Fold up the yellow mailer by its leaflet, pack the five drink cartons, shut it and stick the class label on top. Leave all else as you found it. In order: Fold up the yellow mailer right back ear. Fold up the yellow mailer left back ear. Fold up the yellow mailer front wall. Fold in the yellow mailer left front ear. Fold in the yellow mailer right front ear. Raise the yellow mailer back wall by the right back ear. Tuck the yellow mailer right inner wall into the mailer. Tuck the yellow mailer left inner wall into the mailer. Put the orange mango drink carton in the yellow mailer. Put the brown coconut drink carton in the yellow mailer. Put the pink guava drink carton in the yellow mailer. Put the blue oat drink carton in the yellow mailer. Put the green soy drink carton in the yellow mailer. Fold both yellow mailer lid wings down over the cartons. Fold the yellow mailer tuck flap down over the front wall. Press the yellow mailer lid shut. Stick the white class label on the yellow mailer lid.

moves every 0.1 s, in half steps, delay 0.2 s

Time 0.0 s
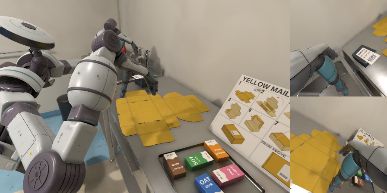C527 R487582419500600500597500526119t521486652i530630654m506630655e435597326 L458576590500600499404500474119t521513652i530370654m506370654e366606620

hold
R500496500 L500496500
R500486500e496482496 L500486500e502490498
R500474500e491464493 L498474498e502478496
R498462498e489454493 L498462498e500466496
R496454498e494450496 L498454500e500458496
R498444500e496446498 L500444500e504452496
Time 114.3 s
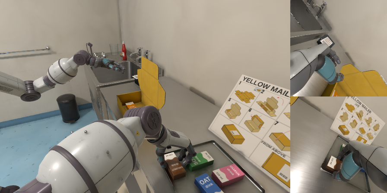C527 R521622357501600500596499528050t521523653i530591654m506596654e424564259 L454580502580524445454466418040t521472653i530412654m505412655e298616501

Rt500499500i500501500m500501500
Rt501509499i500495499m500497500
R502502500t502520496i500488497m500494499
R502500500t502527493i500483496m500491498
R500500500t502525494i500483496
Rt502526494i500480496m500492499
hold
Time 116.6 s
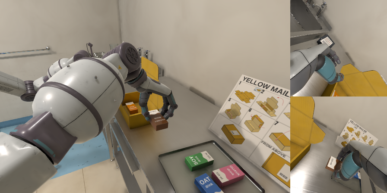C527 R502586386501600500595500532043t521528653i530589655m505592654e433554272 L454580502580524445454466418040t521472653i530412654m505412655e298616501

R428500617500496500500e528508584
R434508621500494500500e526510592
R457514625500494500500e523512605
R483524627500496500500e518514613
R500552612500496502500e509524602
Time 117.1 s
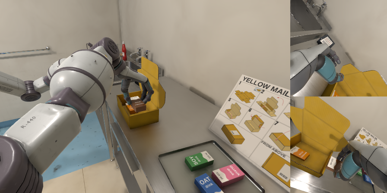C527 R484587418500600500593500536043t521528653i530589655m505592654e440557296 L454580502580524445454466418040t521472653i530412654m505412655e298616501

R510566588500496500500e501530578
R507550548e499522540
hold
hold
hold
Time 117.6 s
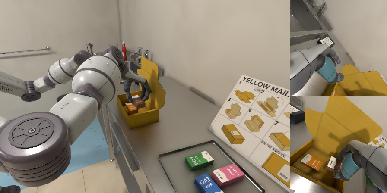C527 R485599437499600499592501538043t521528653i530589655m505592654e441561314 L455580503580524445454465418040t521472653i530412654m505412655e298616501

Rt504526493
hold
R502500502
R502500502
hold
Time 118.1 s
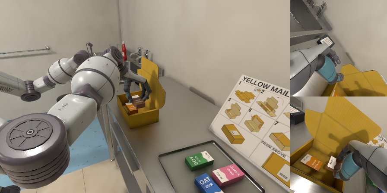C527 R485598437500600500592500538043t522528653i530589655m505591654e441561314 L454580503580524445454466418040t521472653i530412654m505412655e298616501

hold
hold
R500538500
R500578502
R500600500e488546495
R502590500e488538495
